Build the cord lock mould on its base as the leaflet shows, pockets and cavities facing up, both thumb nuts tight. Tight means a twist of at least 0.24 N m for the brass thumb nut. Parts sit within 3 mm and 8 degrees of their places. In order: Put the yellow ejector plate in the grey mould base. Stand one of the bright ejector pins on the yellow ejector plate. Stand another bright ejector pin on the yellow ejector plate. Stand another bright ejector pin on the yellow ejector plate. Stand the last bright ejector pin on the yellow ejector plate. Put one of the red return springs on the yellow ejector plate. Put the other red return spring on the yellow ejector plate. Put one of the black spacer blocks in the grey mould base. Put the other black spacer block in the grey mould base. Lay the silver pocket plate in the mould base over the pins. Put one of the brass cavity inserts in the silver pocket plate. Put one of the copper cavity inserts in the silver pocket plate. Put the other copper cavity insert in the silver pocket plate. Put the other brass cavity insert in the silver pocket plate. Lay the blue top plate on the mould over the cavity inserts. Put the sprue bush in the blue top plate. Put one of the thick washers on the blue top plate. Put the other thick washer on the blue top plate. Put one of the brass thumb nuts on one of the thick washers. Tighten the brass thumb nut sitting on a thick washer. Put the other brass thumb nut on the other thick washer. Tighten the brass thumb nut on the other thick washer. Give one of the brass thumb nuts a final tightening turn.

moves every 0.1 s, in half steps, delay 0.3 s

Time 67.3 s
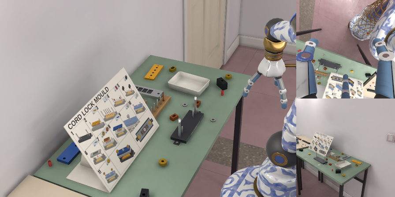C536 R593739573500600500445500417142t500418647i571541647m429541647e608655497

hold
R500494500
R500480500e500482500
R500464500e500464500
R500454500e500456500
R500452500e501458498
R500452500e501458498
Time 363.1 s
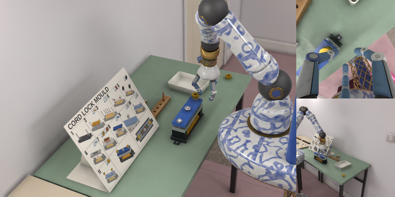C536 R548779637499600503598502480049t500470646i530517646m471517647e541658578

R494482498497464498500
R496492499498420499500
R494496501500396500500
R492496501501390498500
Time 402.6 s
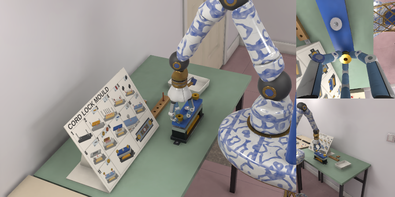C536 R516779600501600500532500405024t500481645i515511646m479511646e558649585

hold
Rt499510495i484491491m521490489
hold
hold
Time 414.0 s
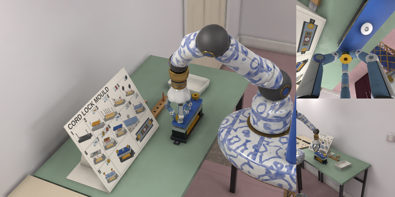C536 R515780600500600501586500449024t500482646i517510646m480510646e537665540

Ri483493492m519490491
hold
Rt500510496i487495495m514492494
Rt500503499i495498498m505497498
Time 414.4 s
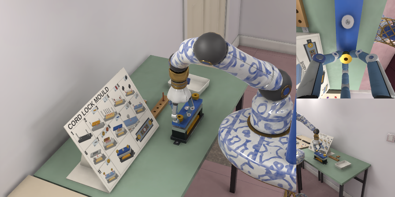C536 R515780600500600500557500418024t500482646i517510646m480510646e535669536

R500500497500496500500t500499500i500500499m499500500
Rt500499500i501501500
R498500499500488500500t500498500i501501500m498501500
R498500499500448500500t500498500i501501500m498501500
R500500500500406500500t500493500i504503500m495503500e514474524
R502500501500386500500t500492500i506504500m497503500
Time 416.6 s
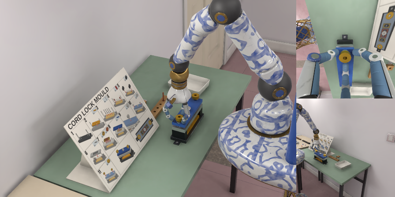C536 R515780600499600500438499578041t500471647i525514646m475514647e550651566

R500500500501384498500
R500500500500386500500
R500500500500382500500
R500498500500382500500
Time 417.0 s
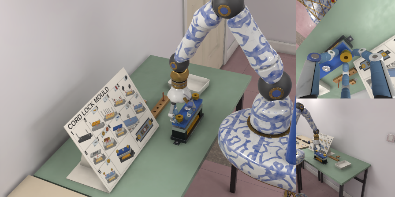C536 R515780600500600500400500492041t500471647i525514646m475514647e553649574

R500498500501382498500
R500500500501384498500
R500500500500384500500e507500521
R500500500500384500500
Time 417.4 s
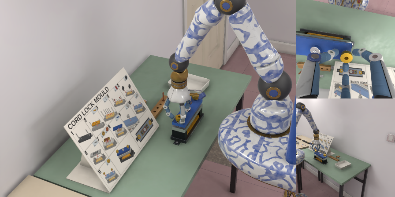C536 R515780600500600500433500426041t500471647i525514646m475514647e555649578

R500500500500392500500
R500500500500432500500
R500498503500474500500
R500498500
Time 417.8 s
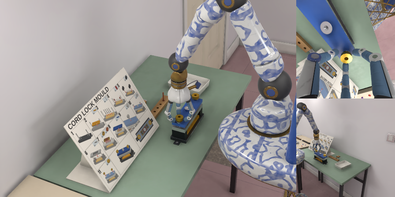C536 R515780600501600500523500403041t500472647i525514646m475514647e557649584

R500500500
hold
hold
hold
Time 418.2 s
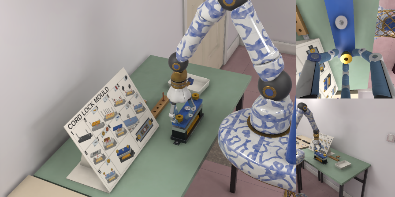C536 R515780600501600500544500410041t500472647i525514646m475514647e557649585

R500500500
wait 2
R500500500500502500500t500505500i496498500m505497500
hold
R500500500500502500500t500505500i496498500m505497500
R500500500500504500500t500505500i496498500m501500500
Rt500505500i496498500
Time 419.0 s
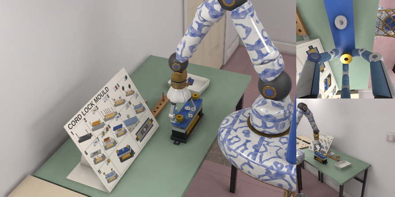C536 R515780600501600500543500410040t500472647i524514646m476514647e557649585

R500500500500510500500t500505500i496498500
R500500500500550500500t500505500i501500500
R500500500500592500500t500502499i497498499m504497498
R500500500500612500500t500507496i490494495m511493495
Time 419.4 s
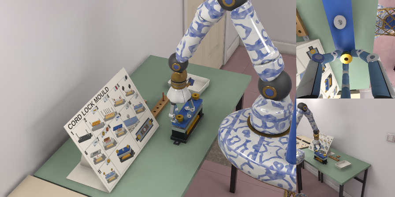C536 R515780600501600500541500409030t500479647i520512647m478513647e557649585

R501500498500618500500t500512494i482491491m517490492
R500500500499618502500t500514493i480490489m517490491
R500498500499618502500i480491490m515491492e488502470
R498498499500616500500
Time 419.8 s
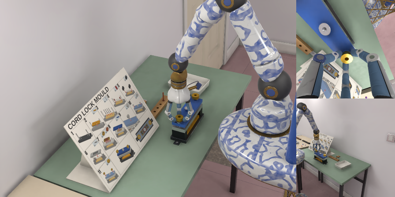C536 R515780600501600500475500403026t500482646i520510647m481511646e555649581

R497498500500616500500t500513494i480492490
R497498500500618500500m515493493
R497498500500616500500
R496498502500616500500
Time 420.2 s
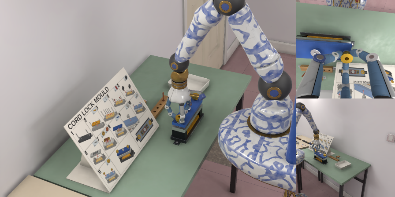C536 R516780600500600499410500457024t500482646i520510646m482510645e553650575

R496498502499616502500
R495498503500618503500
R495498503502616501500e484510462
R496498505500618500500
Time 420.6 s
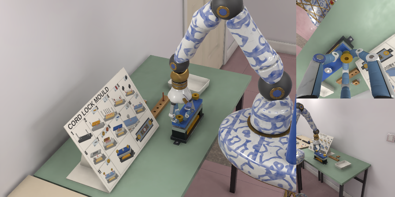C536 R516780599500600499409501541024t500481646i520509646m483510645e550650569

R496498505500618500500
R496500505500618500500
R498498506502618501500
R498498506502618501500e481518457
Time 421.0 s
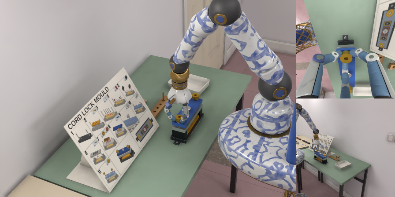C536 R516780599500600500462500592024t500481647i519509646m482509646e548652563

R498500506500616500500
R501500506500616500500i482493491m516496493
R501498506500616500500
R502500504500616500500
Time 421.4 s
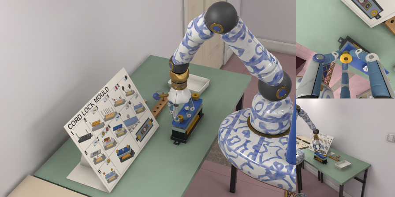C536 R515780599500600500556500583024t500481647i518509646m481509646e543656553

R502500504501618498500e478534454
R503500502501618498500
R503500502500616500500
R503500502500618500500e480538461
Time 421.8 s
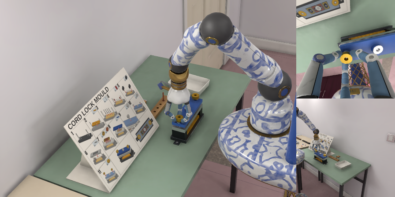C536 R515780599500600500597500522024t500482646i518510646m481509646e540660547

R504500501498608499500t501513493i482491490m517495492
R503500500498570499500
hold
R503498500500504500500
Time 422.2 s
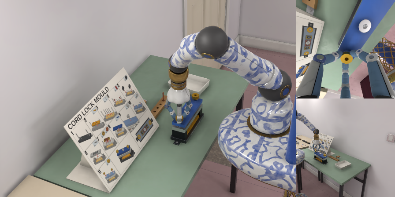C536 R515780600500600501574500432024t500482646i519511646m481510646e535669537

hold
Rt501510496i486493494m512495495
Rt500503498i495498498m504498498
R504498498501496498500t500499500i501500500m499500500
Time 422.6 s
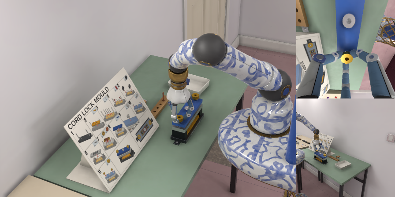C536 R515780600500600500557500418024t500482646i519510646m482511646e534670536

Rt500499500i501501500m499501500
R503500500500488500500t500499500i501501500m499502500
R502500501500448500500t500499500i502502500m499502500
R502500501500408500500t500494499i505503500m495504500
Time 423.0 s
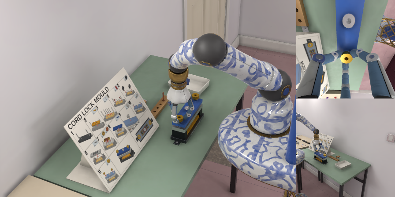C536 R515780600500600501558500419027t500480646i521510647m480510646e535670536

R500500500500388500500t500492500i504503500m494504500e515470530
R500498500500382500500m495503500
R500498500501382498500m499500500
R502500501500384500500
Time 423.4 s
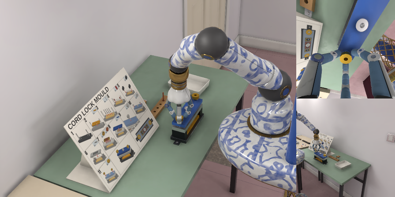C536 R515780600500600500588500453035t500476646i524513647m477514646e536666539

R500500500500382500500
R500498500500382500500
R500498500500384500500
R500500500500384500500
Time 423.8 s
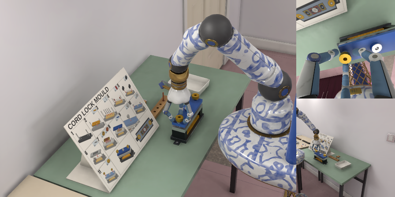C536 R515780600500600500592500538042t500471646i525514647m475515646e540660547

R502500501500384500500e517484534
R500498500500384500500
R500500500500382500500
R502500501500382500500
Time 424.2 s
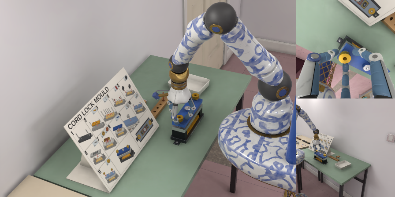C536 R515780600500600500531500595042t500471646i525514647m475514646e544655556

R502498501500386500500
R500498500500384500500
R500500500500384500500
R500500500500382500500
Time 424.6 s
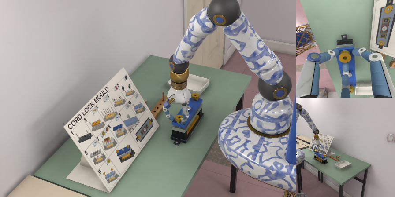C536 R515780600500600500447500585042t500471646i525514647m475514646e548652564

R500500500500384500500
R500500500500384500500e508498522
R500500500500384500500
R500500500501384498500
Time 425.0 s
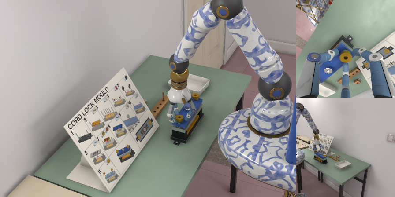C536 R515780600500600500401500513042t500471646i525514647m475514646e551650571

R500498503501384498500
R500498500500384500500
R500500500500382500500
R500500500500384500500
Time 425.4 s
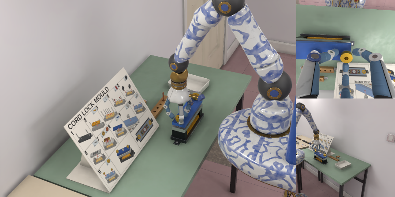C536 R515780600501600500425500434042t500471646i525514647m475514646e553650576

R500500500500382500500
R500500500500392500500
R502500501500432500500
hold
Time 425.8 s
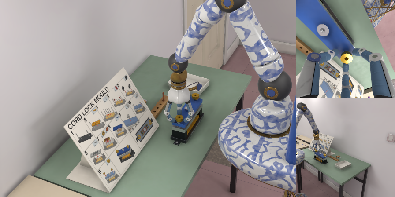C536 R515780600501600500514500401042t500471646i525514647m475514646e556650584

hold
hold
Rt500505500i495498500m504498500
R500500500500502500500
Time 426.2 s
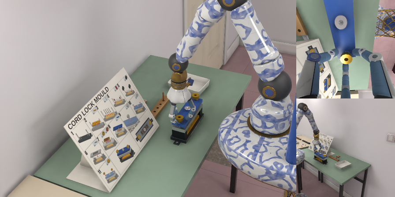C536 R515780600501600500543500410042t500471646i525514647m475514646e557650586

R500500500500504500500t500505500
Rt500505500i496497500m504498500
R500498500500502500500t500505500i496497500m504498500
R500498500500510500500t500505500i496497500m499500500
R500500500500550500500t500505500i495497500
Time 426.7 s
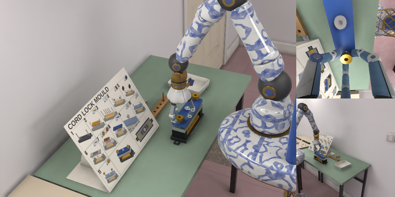C536 R515780600501600500541500409032t500477646i521512647m478513646e557650586

R500500500500592500500t500502499i496498498m504498498e487498474
R498500499500612500500t500505497i490496495m512493496
R498500499500616500500t500510495i483494491m518489492
R497500500500620500500t500513494i479493490m519488491
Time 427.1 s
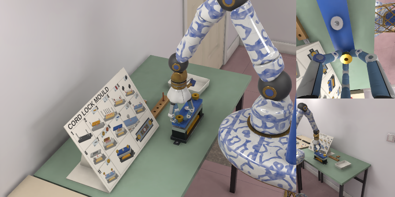C536 R515780600501600500526500403027t500481647i519509647m478513647e557650585

R497498500500618500500i479494490m517489491
R497498500502618501500
R496500502502618501500i478495489
R496498502499618502500i478496489e486504469
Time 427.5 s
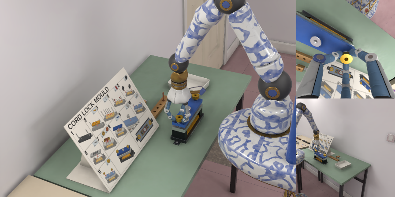C536 R516780600501600499445500416024t500482646i519507647m481512646e554649579

R496498505499616502500
R496498505500618500500
R496498505500618500500i478497490
R496498505502618501500
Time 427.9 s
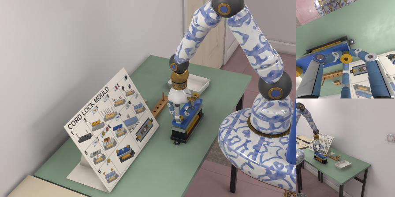C536 R516780599500600499401500487024t500482646i519507646m481511646e552650573

R498498506502618501500
R498498506500620500500
R499498507500616500500i478498490e483512464
R499500507502616501500
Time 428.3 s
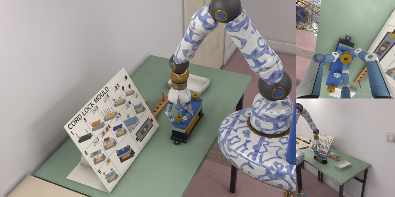C536 R516781599500600499426500567024t500482646i519507646m481511646e549651567

R501498506502620501500
R502498507500618500500
R503500505500618500500e481522457
R503498502500618500500
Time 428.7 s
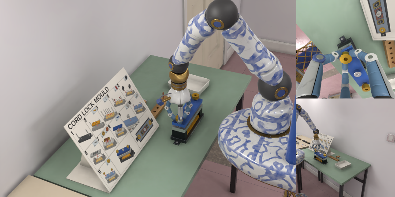C536 R515781599500600500504500600024t500481646i517508646m480509646e546653559

R503498502500618500500i481497491m519493491
R503500502500618500500
R504500501500618500500
R503500500500616500500e477536454
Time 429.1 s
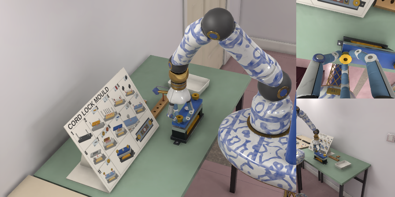C536 R515781600500600500579500561024t500482646i517509646m479509646e542658551

R504500498498618499500t500512494i481495491m520493491
R502500497498616499500
R502500497498610499500
R501498496500570500500
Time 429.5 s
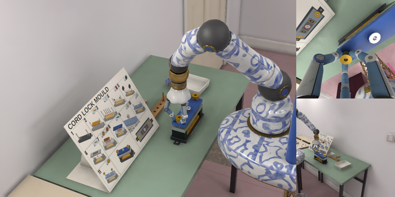C536 R515781600500600500598500479024t500482646i516510646m479510646e537664542

hold
R500500497i480495490m520492490
hold
Rt500508496i485495493m516493493
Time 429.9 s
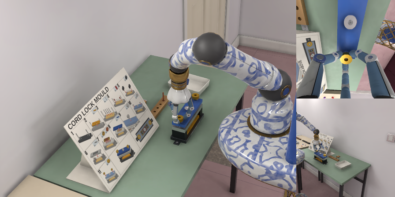C536 R515781600500600500558500419024t500483646i517509647m480511646e534670536

Rt500503499i494499498m505498498
R500498497498498499500t500499500i500501500m499500500
R500498497498496499500t500499500i501501500m499501500
R500500497500488500500t500499500i501501500m498501500
R500500497500448500500t500498500i501502500m498502500e507488508
R501500498500406500500t500494499i504504499m495503500
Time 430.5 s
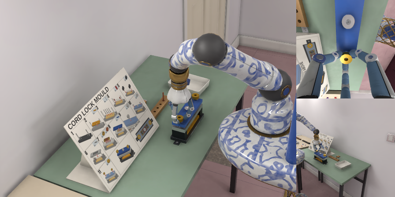C536 R515781600500600500558500419027t500481646i519510647m479511646e534670536

R500500500500386500500t500491499i506504499m496503500
R502498501502380501500t500492500i505503500m498501500
R500498500502382501500t500496501i502502500
R500500500501380498500m501500500
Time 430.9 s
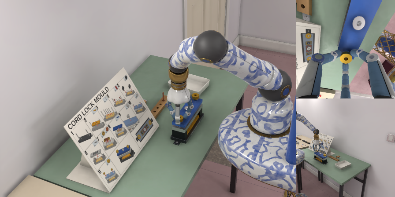C536 R515781600501600500583500445033t500478646i521512647m476513646e536667539

R502500501501380498500t500501500e517476536
R502498501500382500500
R500498500500382500500
R500500500500384500500
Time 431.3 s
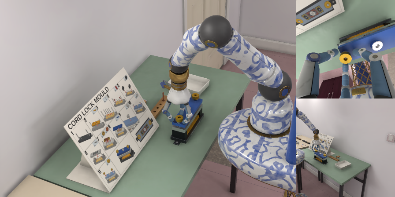C536 R515781600500600501591499541042t500471647i525515646m475514646e541659549

R500500500500382500500
R502500501500380500500
R502498501500380500500
R500498500500382500500e514490531
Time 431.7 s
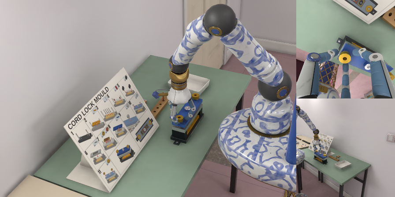C536 R515781600500600501538500592042t500471646i525515646m475515646e544655556

R500500500500382500500
R500500500500382500500
R499500502500382500500
R500500500500384500500
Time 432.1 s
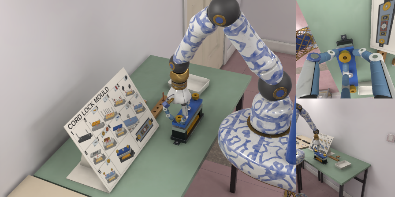C536 R515780600499600500452500588042t500471646i525515646m475515646e548652564

R500500500501382498500
R502498501501382498500
R500498500500382500500
R500500500500382500500
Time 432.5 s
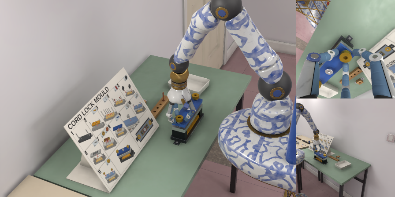C536 R515781600500600499400500508042t500471646i525515646m475515646e551650573

R500500500500382500500e508500522
R500500500500382500500
R500500500500380500500
R502500501500390500500
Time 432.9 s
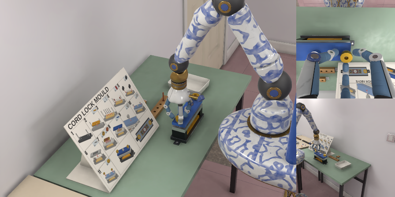C536 R515781600500600500430500428042t500471646i525515646m475515646e554650579

R502500501500432500500
R500500500500476500500
hold
hold
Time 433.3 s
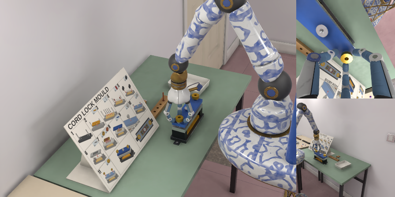C536 R515781600501600500505500400042t500471646i525515646m475515646e556650584

Rt500502500i498499500m502499500
Rt500504500i496497500m504498500
Rt500504500m504498500
Rt500504500i496497500m504498500
Rt500504500i496498500m504497500
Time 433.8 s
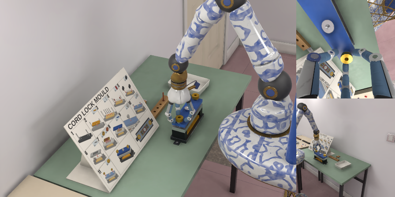C536 R515781600501600500510500400041t500472646i524515646m475514646e556650584

Rt500504500i496498500m504497500
Rt500504500i500500501m500499500
Rt500504500i501500500m499500500
Rt500504500
